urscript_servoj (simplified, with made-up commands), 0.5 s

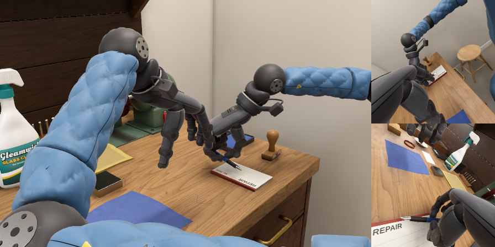R joints 92 46 -77 106 -105 61 -164, 577 -139 33, 1 0 -100, 71 70 1, 0, tips 17 35 107, 25 54 109, 6 45 64, -14 42 56. L joints 93 28 -58 94 101 -84 -24, 519 52 145, 0 -2 -100, 1 100 -2, 92, tips 16 7 124, 29 -101 124, 6 -101 124, -17 -101 121. Torso joints 243. Camera 108 479 424, 65 -68 -36, -73 -69 -2
right: servoj([1.5984, 0.8039, -1.3526, 1.8569, -1.8357, 1.0693, -2.8554])
right: rq_move(255)
right: set_thumb([0.017, 0.035, 0.107])
right: set_index([0.025, 0.054, 0.109])
right: set_middle([0.006, 0.045, 0.064])
right: set_ring([-0.014, 0.042, 0.056])
left: servoj([1.6170, 0.4892, -1.0079, 1.6484, 1.7567, -1.4670, -0.4228])
left: rq_move(12)
left: set_thumb([0.016, 0.007, 0.124])
left: set_index([0.029, -0.101, 0.124])
left: set_middle([0.006, -0.101, 0.124])
left: set_ring([-0.017, -0.101, 0.121])
set_torso([0.243])

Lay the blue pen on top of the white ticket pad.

right: servoj([1.5288, 0.9122, -1.3644, 2.0172, -1.8756, 1.0278, -2.8316])
right: set_thumb([0.018, 0.041, 0.105])
right: set_index([0.024, 0.047, 0.106])
right: set_ring([-0.013, 0.043, 0.056])
left: servoj([1.6171, 0.4881, -1.0086, 1.6467, 1.7560, -1.4673, -0.4238])
left: set_thumb([0.017, 0.008, 0.124])
